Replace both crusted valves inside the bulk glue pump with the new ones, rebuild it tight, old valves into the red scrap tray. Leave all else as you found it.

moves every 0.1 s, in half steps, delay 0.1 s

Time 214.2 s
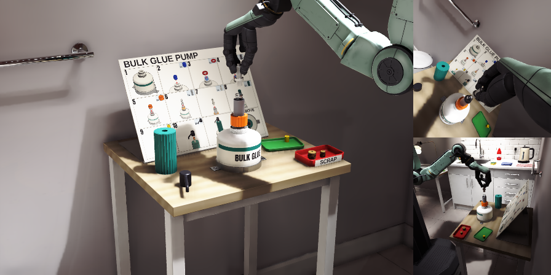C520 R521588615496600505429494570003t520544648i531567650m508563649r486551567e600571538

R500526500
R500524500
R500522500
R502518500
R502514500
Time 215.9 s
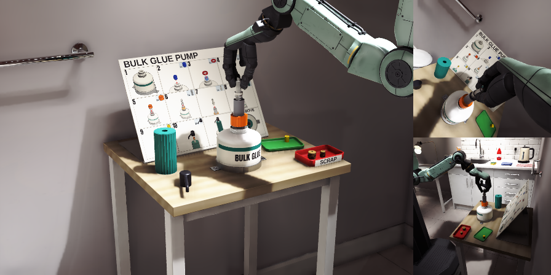C520 R521596615495600505430493571006t519541648i531569650m508565649r486551567e603571535

R500492500500498500500t500492500i500511499m500514500r501498507
R500480500500496500500i500507500m500509501r501497508
R498462500500494500500t500498500r500499507
R494448500500490498500t500499500i500501500m500501500r500500505
R476452496500488498500t500496500i500504500m500504500r500500503
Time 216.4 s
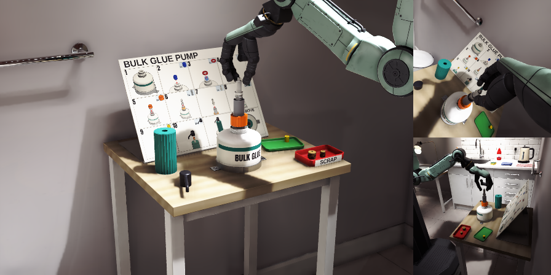C520 R521593615495600505428493569026t519534648i531579650m508578650r487548575e602571537

R452470492498488499500t500492500i500507500m500508500
R431498487497486497500t500490500i500510500m500510500r500500501
R417522482497482497500t500489500i500510500m500511500
R413538481498480499500t500489500i500511500m500511500
R415550483498482499500t500491500i500509500m500509500
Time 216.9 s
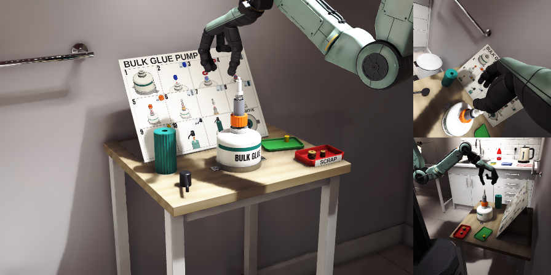C520 R509586613497600503420495560044t519525648i531588650m508588650r487549579e592569545

R419556484500482498500i500505500
R422560485500480500500
R424564484498480500500
R428568485498482500500
R437568487500482500500
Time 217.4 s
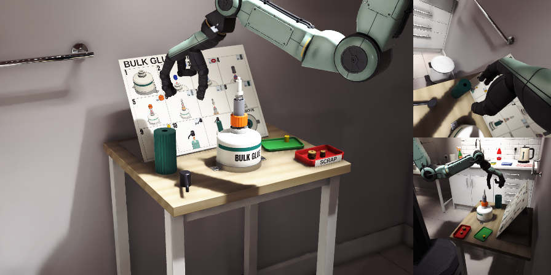C520 R484603608500600501409499542065t519514648i531598650m508599650r486549580e581566550

R450562490500484500500
R469550493500488500500
R485536498500492502500
R496518499
hold
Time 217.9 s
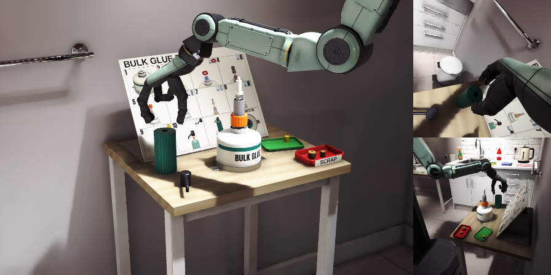C520 R472618605501600500404501530065t519514648i531598650m508599650r486549580e573563553

hold
hold
hold
hold
hold
R500516502
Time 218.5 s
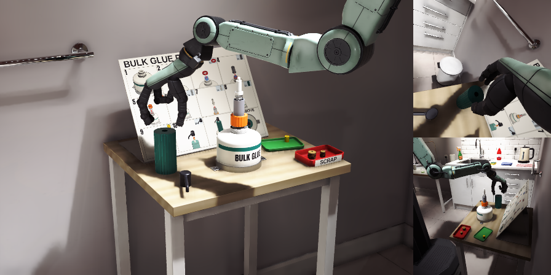C520 R472618605500600500404500529065t519514648i531598650m508599650r486549580e574563553

R500534502
R499546502
R499552502t500503500i500498500m500499500
R500546500t500507500i500495500m500495500
R502530500i500495500
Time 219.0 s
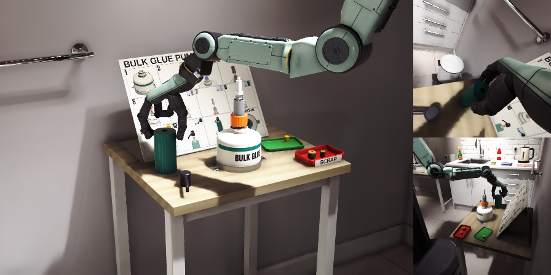C520 R472630605500600500404500529063t519516648i531597650m508598650r486549580e573563554

R502514500i500495500m500495500
Rt500503500i500495500m500495500
Rt500503500i500495500m500495500
Rt500499500i500501500m500495500
Rt501505500i499498500m500499500r500500499
Rt501511499i499495499m500497499r500500497
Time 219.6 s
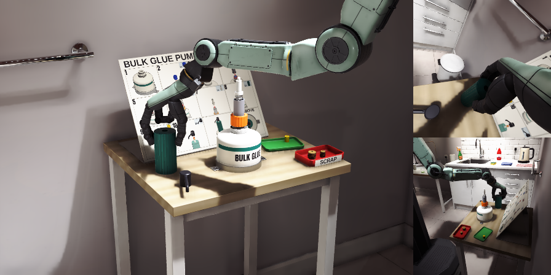C520 R472632605500600500404500530052t519519649i531591650m508590650r486549580e573563554

Rt501517497i499492499m500495498r500500496
Rm500494498
Rt501516497i499491499m500492498r500500497
Rt501515498r500500497
Rr500500497
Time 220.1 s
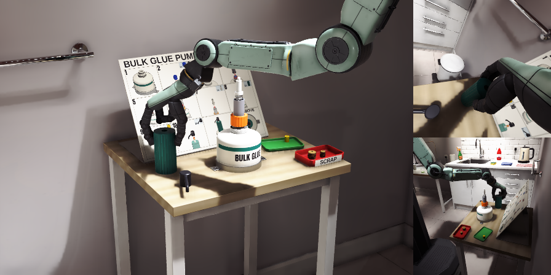C520 R472632605500600500404500529049t519522648i531591650m508591650r487549574e573563554

Rr500501497
hold
Rr500501497
R500496500
R500482500r500501497
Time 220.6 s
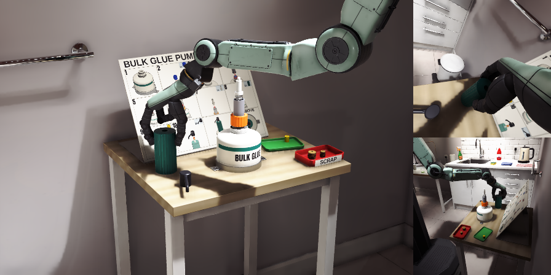C520 R472632605500600500404500529049t519522649i531590650m508590650r486550570e573563554

R502462500500498500500
R509438502500494500500
R520418505500492500500
R531408507500492500500
R539406508500492498500
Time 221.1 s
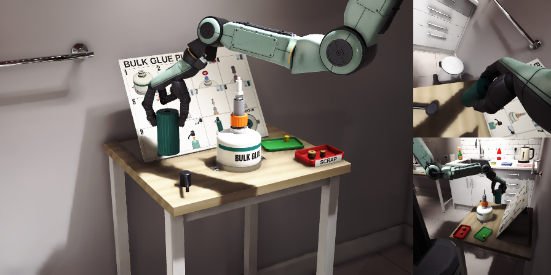C520 R475617606500600501403499525049t519522649i531590650m508590650r486551568e575564553

R548406510498492499500
R550406510498490499500
R554410511500490498500
R557410512500492498500
R561412513498492499500
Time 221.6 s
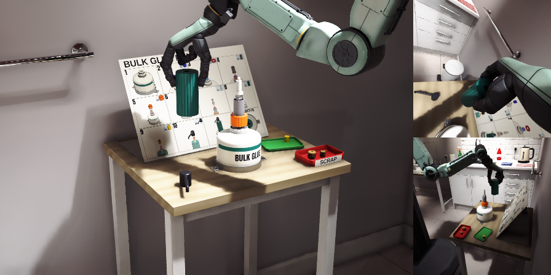C520 R489591609499600501401499517049t519522649i531590650m508590650r486551568e580565555

R564414515500490498500
R566418514500490498500
R568422516498490499500
R574432516498490499500
R576444516500492498500
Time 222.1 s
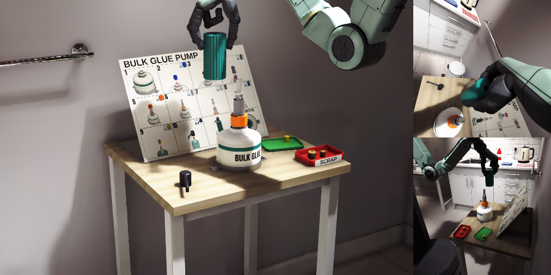C520 R507568612499600500400499508049t519522649i531590650m508590650r486551568e582563561

R566476514500494498500
R551510512500494498500
R529530507
R511532503500496498500
R502520500
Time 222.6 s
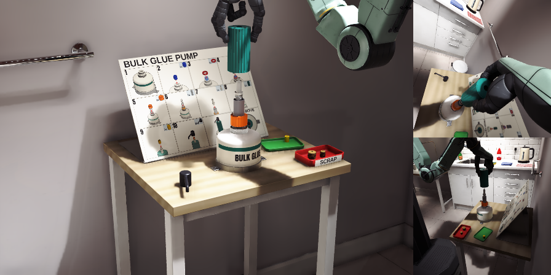C520 R521568615499600501400499503049t519522649i531590650m508590650r486551568e587564563

hold
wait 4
R500500500
hold
hold
R500516500498492500500
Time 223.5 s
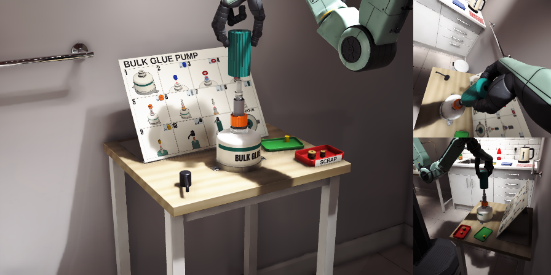C520 R521569615500600500400500502049t519522649i531590650m508590650r486551568e588564562

R500534500498482500500
R500548500500472500500
R500558500500466500500
R502564500500466500500
R502562500500466500500
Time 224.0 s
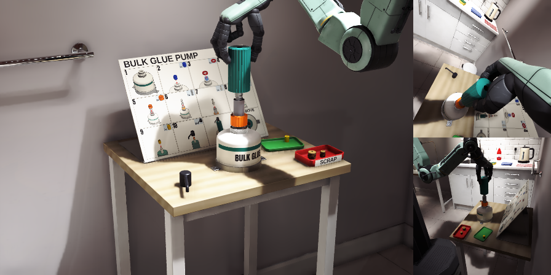C520 R521582615500600500402500479049t519522649i531590650m508590650r486551568e588565562

R500558500500466500500
R500552500500470500500
R500540500500480500500
R500530500
R500522500502498500500
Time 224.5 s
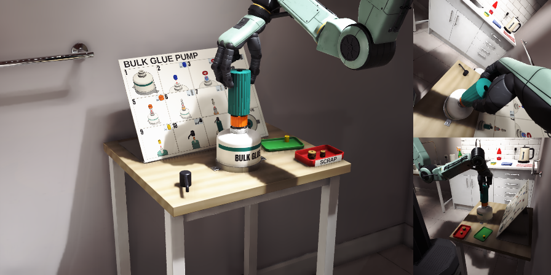C520 R521596615500600499411500454049t519522649i531590650m508590650r486551568e588564564

R500520500
R500520502
R500518502
R500510500
hold
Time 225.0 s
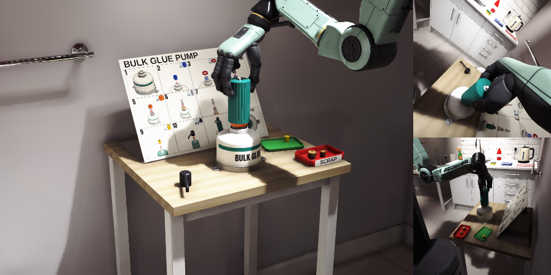C520 R521601616501600500411500454049t519522649i531590650m508590650r486551568e588564563

hold
hold
R502508500500490500500
R501516498500480500500
R500518500498480500500
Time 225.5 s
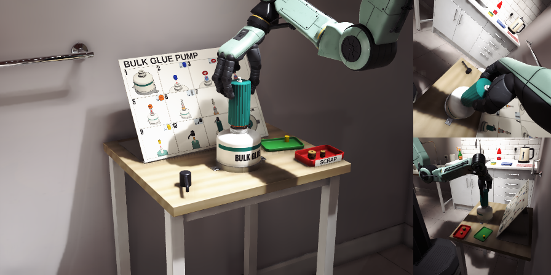C520 R521602615500600500413501451049t519522649i531590650m508590650r486551568e588564563

R500514500498484500500
R500508500500490500500
hold
hold
hold
R502500500500506500500
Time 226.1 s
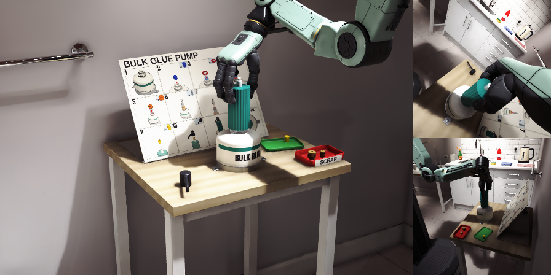C520 R521606615500600500419500441049t518522649i531590650m508590650r486551568e586563565

R502500500500518500500
R500500500500548500500
R500500500500576500500t503516498r500501500
R501500498502582501500
R500500498502578501500
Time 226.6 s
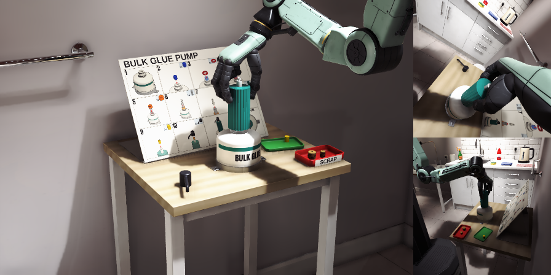C520 R521606615501600499407500464049t518522649i531590650m508590650r486551568e591567557

R500500500500576500500
R500500500500570500500
R500500500502566500500
R500500498502564500500
R500500498502562501500
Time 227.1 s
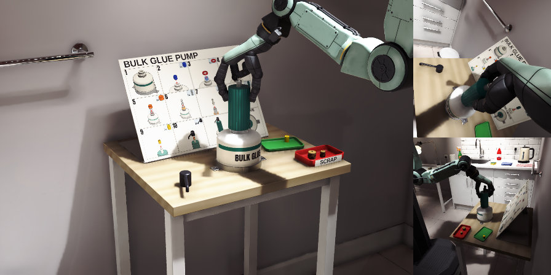C520 R521606615500600499409501541049t519522649i531590650m508590650r486552568e599571541

R500500500502560501500
R500500500500560500500
R500500500500560498500
R500500500502560500500
R500500500502562500500
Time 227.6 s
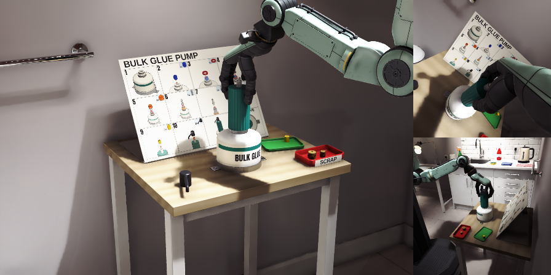C520 R521606615500600499443501582049t519522649i531590650m508590650r486552568e602571536

R500500500500562500500
R498500500500566500500
R498500500500570498500
R500500500500574498500
R500500500500580500500
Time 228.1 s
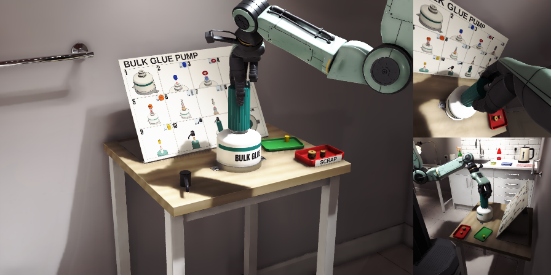C520 R521606615500600500501500600049t519522649i531590650m508590650r486552568e593570540

R500500502500580500500
R500500502500552498500
hold
hold
R500500500500500500500t502513498i500494499m500495499
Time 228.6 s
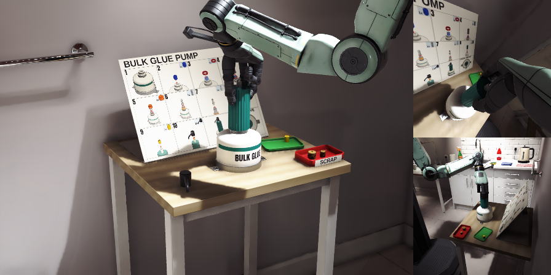C520 R521606615500600500558500581049t519522649i531590650m508590650r486552568e580566546

R500500500500502500500t501505500i500498500m500498500
Rt500499500i499500500m500501500
R500500502500496500500i499501500
R500502500500466500500i500501500m500501500
R500502500500432500500t500499500i500501500m500501500
